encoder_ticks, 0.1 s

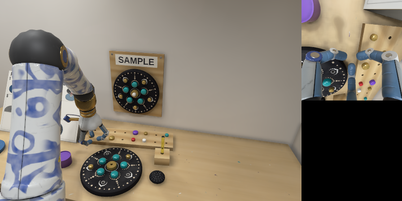R joints -27 24 2 107 -2 38 37, 487 229 851, 16 8 -98, 98 -13 15, 24, tips 0 -20 132, 17 10 132, -17 10 132. Torso joints 434. Base. Camera -44 -263 1377, 82 36 -44, 41 -91 1
1743,2326,2069,3265,2029,2484,2465,24,0,-20,132,17,10,132,-17,10,132,434,0,0,2048

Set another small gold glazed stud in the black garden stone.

1729,2448,2074,3064,2033,2643,2471,24,0,-20,132,17,10,132,-17,10,132,434,0,0,2048
